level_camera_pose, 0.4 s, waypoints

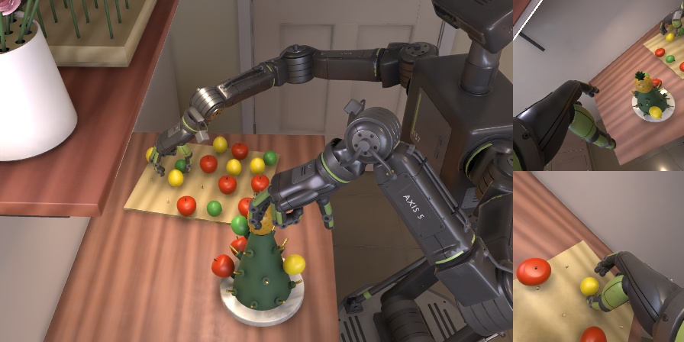R -235 951 1088, -1 100 0, -100 -1 -9, 50, tips 15 14 124, 24 79 125, 7 79 125, -10 40 66, -22 39 59. L 50 653 615, 0 100 0, 100 0 -10, 96, tips 15 11 123, 24 -105 124, 6 -105 125, -10 -40 66, -21 -39 60. Base. Camera 1015, -1 66 75, 100 2 0
R441738522499600500400499491050t500500500i500500500m500500500r500500500l500500500 L512663404500600500600500490096t500500500i500500500m500500500r500500500l500500500 B500500500

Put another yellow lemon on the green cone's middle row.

R441743522499600500400499491038t500506500i500492500m500492500 Lt500501500
